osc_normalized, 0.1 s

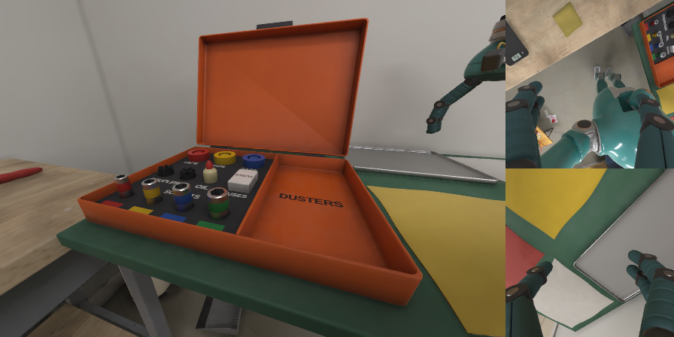R 120 -617 1016, -5 -5 -100, 97 -24 -4, 107, tips 0 -63 146, 12 61 147, -12 62 147. L 289 233 1353, 0 0 -100, 0 -100 0, 126, tips 0 75 145, 12 -74 147, -12 -74 147. Base. Head -43 23. Camera 176 -63 1074, 67 -63 -39, -68 -73 0

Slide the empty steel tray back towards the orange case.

[-0.020, -0.056, -0.009, -0.005, -0.003, -0.129, -0.70, 0.000, 0.000, 0.000, 0.000, 0.000, 0.000, 0.000, 0.000, 0.000, 0.000, 0.000, 0.000, 0.000, 0.000, 0.000, -1.00, 0.000, 0.000, 0.000, 0.000, 0.000, 0.000, 0.000, 0.000, 0.000, 0.000, 0.000, 0.000, 0.000, 0.000]
